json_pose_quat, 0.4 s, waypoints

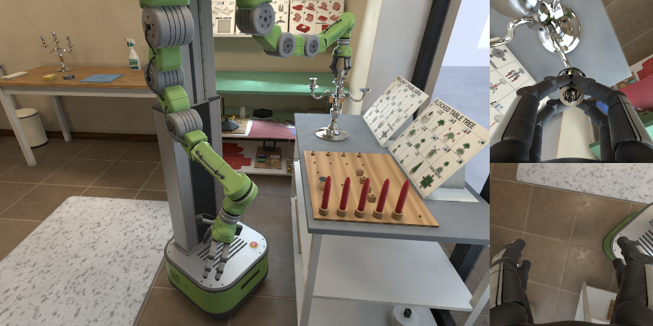R 341 -328 676, -20 -34 -92, -75 66 -8, 126, tips 18 -74 147, 18 74 147, -18 74 147, -18 -74 147. L 187 781 1014, 2 -4 -100, -100 -1 -2, 2, tips 19 8 145, 18 -9 145, -18 -10 145, -18 10 145. Base. Camera 850 -750 1379, -57 66 -49, 76 65 -1
{"right": {"position": [0.341, -0.328, 0.676], "rotation": [0.166, 0.398, -0.895, 0.118], "gripper": 0.126, "thumb": [0.018, -0.074, 0.147], "index": [0.018, 0.074, 0.147], "middle": [-0.018, 0.074, 0.147], "ring": [-0.018, -0.074, 0.147]}, "left": {"position": [0.187, 0.781, 1.014], "rotation": [0.008, 0.708, -0.705, 0.024], "gripper": 0.002, "thumb": [0.019, 0.008, 0.145], "index": [0.018, -0.009, 0.145], "middle": [-0.018, -0.010, 0.145], "ring": [-0.018, 0.010, 0.145]}, "base": [0.000, 0.000, 0.000]}

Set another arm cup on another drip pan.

{"left": {"position": [0.188, 0.780, 1.014], "rotation": [0.001, 0.327, -0.945, 0.026], "gripper": 0.000, "thumb": [0.018, -0.002, 0.140], "index": [0.018, 0.008, 0.137], "middle": [-0.018, 0.006, 0.137], "ring": [-0.018, -0.007, 0.138]}}
